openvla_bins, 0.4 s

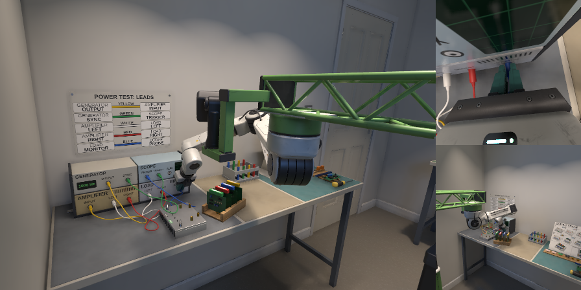R -188 210 1187, -35 65 68, 85 -9 53, 11. Base. Camera 548, 4 -97 -24

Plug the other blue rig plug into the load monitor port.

131 130 120 129 127 128 70 128 128 128
